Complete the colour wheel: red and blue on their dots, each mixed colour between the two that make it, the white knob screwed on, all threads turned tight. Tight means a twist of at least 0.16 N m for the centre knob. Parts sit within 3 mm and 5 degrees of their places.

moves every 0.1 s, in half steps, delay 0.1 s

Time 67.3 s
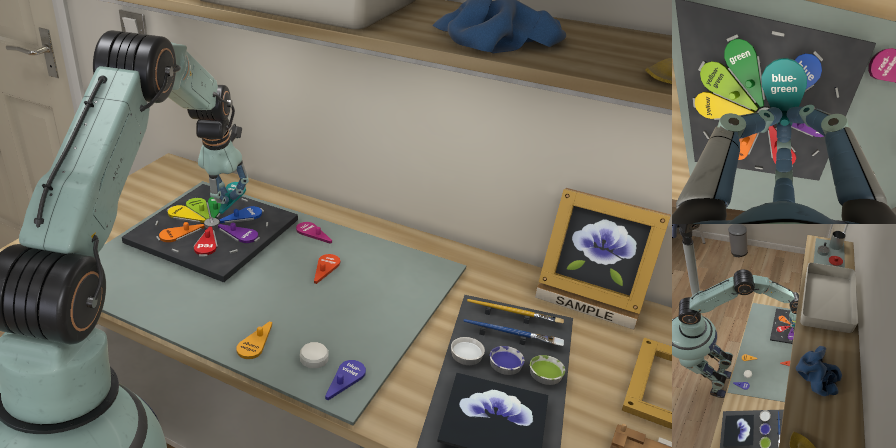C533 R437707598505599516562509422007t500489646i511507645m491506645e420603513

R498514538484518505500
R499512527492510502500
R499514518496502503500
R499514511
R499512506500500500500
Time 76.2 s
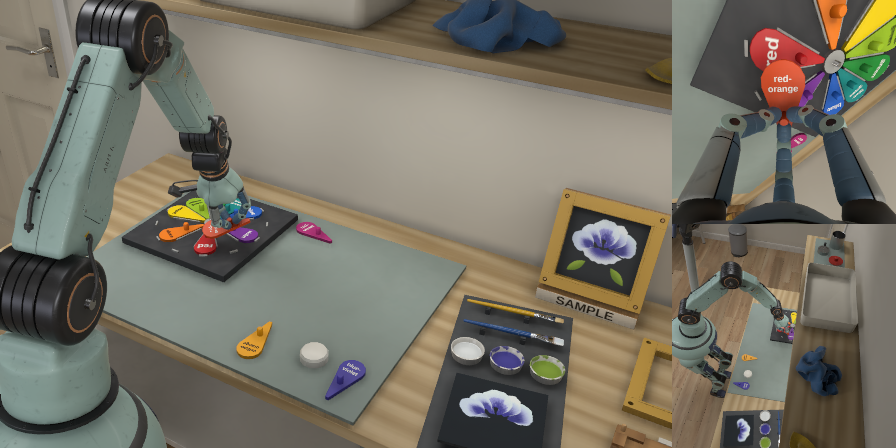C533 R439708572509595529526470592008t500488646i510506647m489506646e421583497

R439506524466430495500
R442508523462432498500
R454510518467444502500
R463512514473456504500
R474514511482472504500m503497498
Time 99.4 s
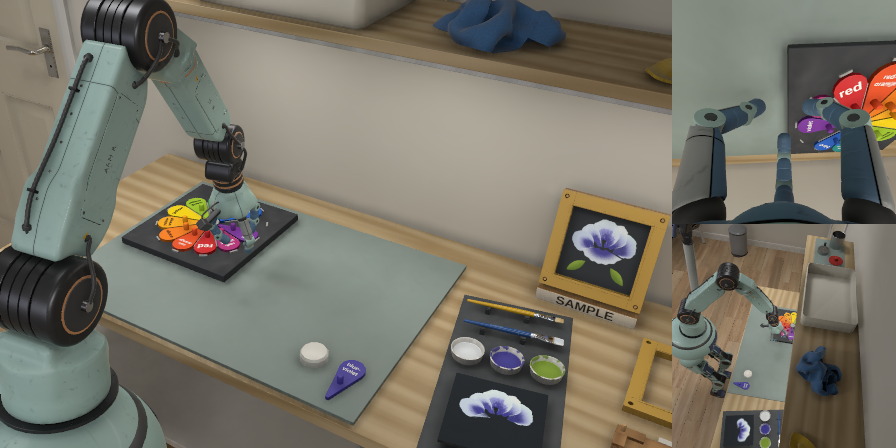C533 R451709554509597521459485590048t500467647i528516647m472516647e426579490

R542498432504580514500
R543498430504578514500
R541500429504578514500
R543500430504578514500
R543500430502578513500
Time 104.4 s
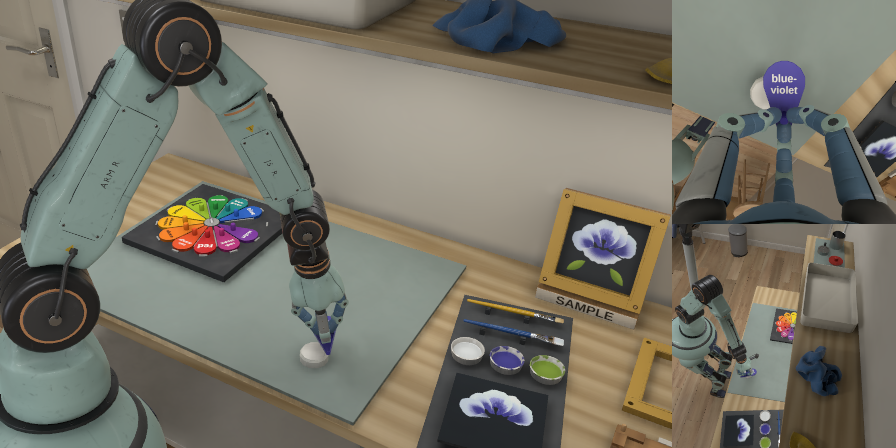C533 R493711488513599510594491468007t500488645i510506645m490506645e446573464

R472486560491420491500
R471486562492420489500
R470488563492420489500
R470490563492420489500
R470490563495420488500
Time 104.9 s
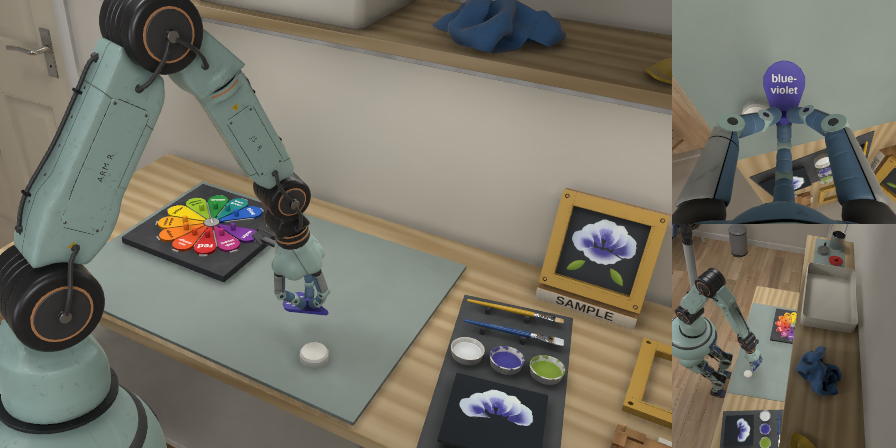C533 R485707505515598512588481544007t500488645i510506645m490506645e438571469

R469490565495420488500
R469492565493420487500
R470494563493420487500
R470494563494422485500
R469494565492420485500
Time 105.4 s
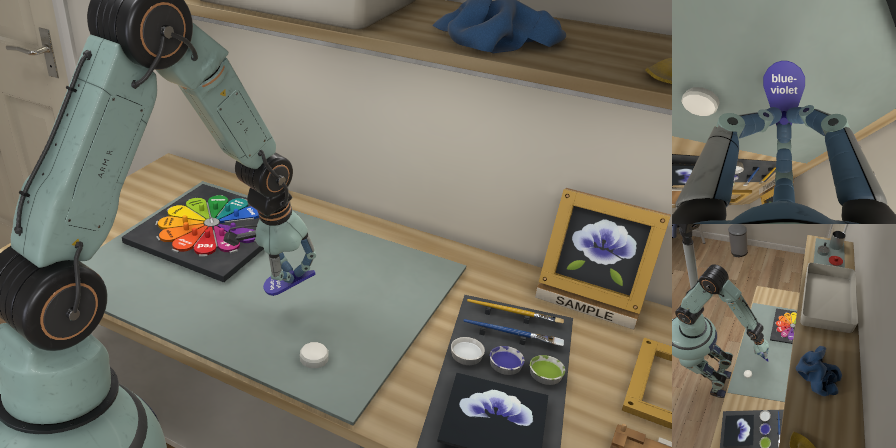C533 R477705523515597518529478593007t500488645i510506645m490506645e434572474

R469494565492420485500
R469496565495422484500
R470496568496420482500
R468498567493420483500
R468498567493420480500
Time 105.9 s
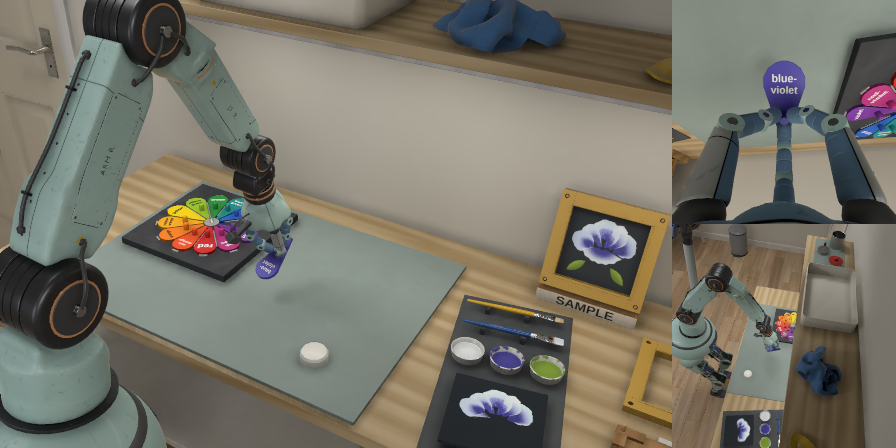C533 R468704541515596524454486587007t500488645i510506645m490506645e430574480

R468498567493420480500
R469500565493422480500
R469502565491422479500
R471502566489424478500
R468502567485422478500
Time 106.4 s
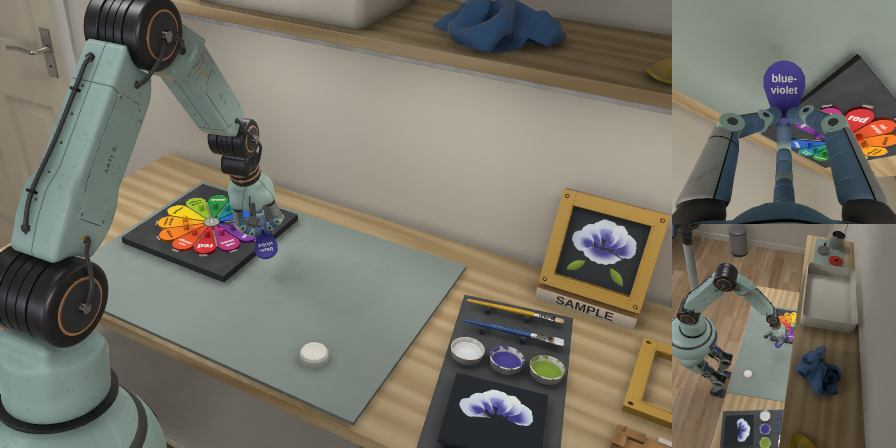C533 R460704560514595526405506531007t500488645i510506645m490506645e427578489

R469504565482424479500
R471506566480426478500
R472508564476426478500
R470508563472426480500
R471510562468428483500
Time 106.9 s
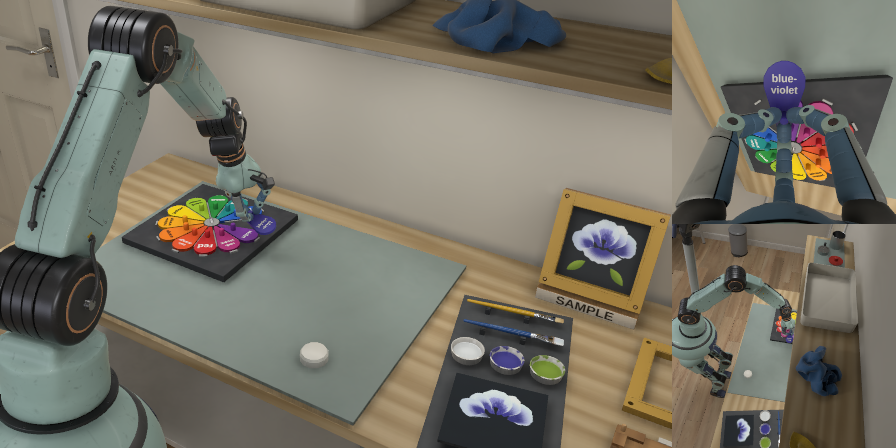C533 R451706578518597517413524457007t500488645i510506645m490506645e423588500

R472514560467432485500i493494496
R477516551470442488500
R482516541475456491500
R485518531485474494500
R487522525492490498500
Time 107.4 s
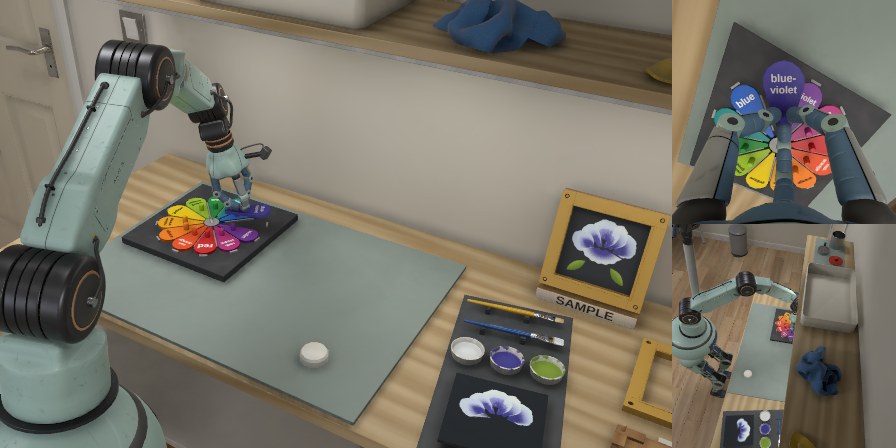C533 R446709590523597502448514416007t500488645i510506645m490506645e419604514

R493520517
R498514508
hold
hold
R500500500
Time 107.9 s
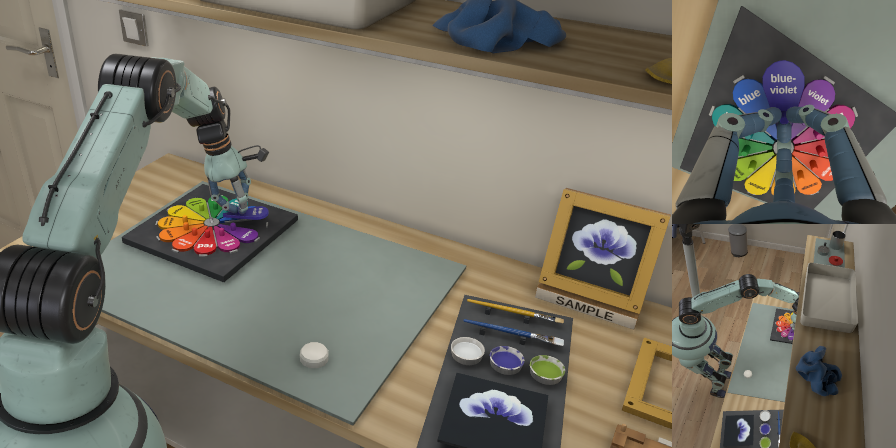C533 R444713594524597499452511413007t500488645i510506645m490506645e417611518

hold
hold
Ri492496495
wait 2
R501512498503502499500
R501522498
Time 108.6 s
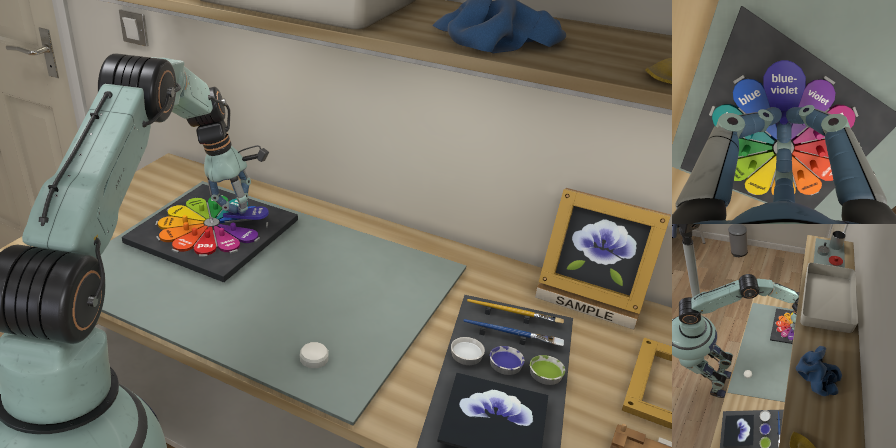C533 R444713594524597500452512413007t500488645i510506645m490506645e417611518

R501524498502502501500
R501520498
R500514500502500501500
R497508501502500501500
R494504499501500503500
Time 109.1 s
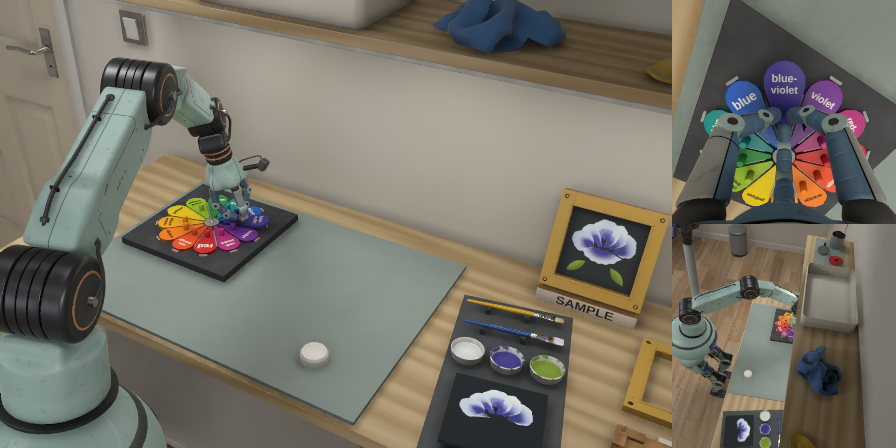C533 R444719594523597501451513414007t500488645i510506645m490506645e418613519

R489502499500500504500
R493502501500500504500
R497504501501500507500
R500504500
R503502499500500504500
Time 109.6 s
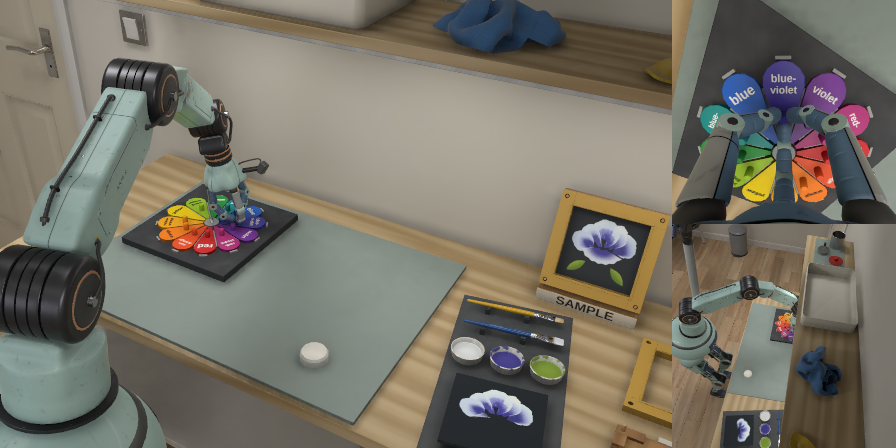C533 R442720594519598501450511414007t500488645i510506645m490506645e418613519

hold
R500500500
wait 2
Rt500503498i496498498m503498498
R500498500t500501500i499500500m501500500
R500494500t500498500i502501500m498501500
R500490500t500496500i504502500m496502500
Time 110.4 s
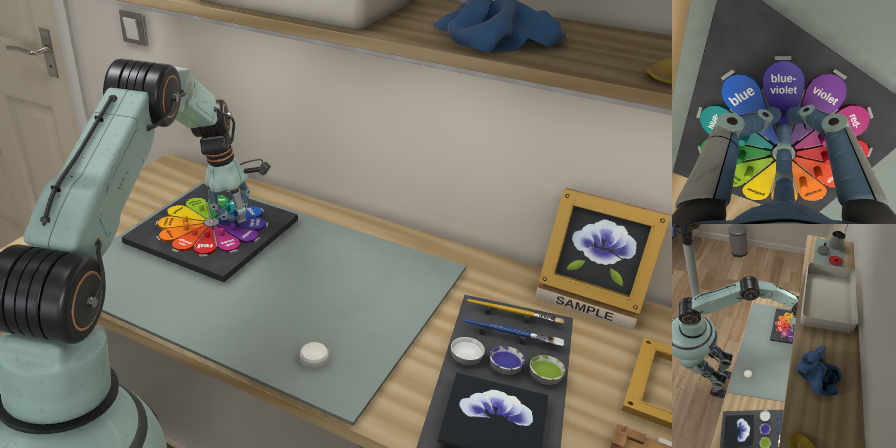C533 R442720594517598501450510414008t500487645i511506645m490506645e419613519

R501480498t500488500i510506500m490506500
R501470494502502501500t500477501i521512501m479512501
R513466473510510503500t500475501i524514501m475514501
R525468445521518507500t500480500m481511501
R538472414533530511500i510506500
